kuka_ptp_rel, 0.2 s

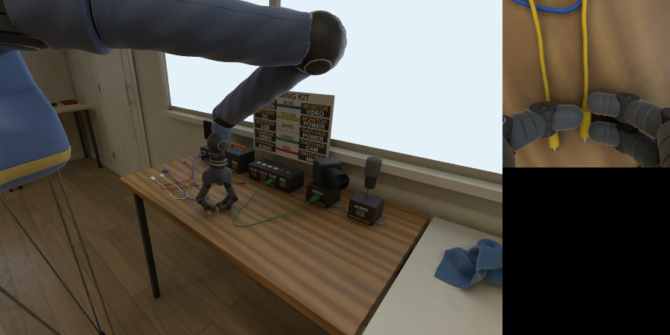R joints 82 59 -118 119 -59 -16 -169, 525 -342 2, -5 6 -100, 70 -71 -8, 4, tips 0 -15 158, 15 10 159, -15 13 158. Torso joints 821. Base. Camera -228 -840 540, 84 39 -38, 42 -91 -1

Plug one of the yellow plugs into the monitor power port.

PTP_REL {A1 1.05, A2 0.90, A3 0.61, A4 1.54, A5 -1.10, A6 0.16, A7 0.94}
GRIP(0.9)
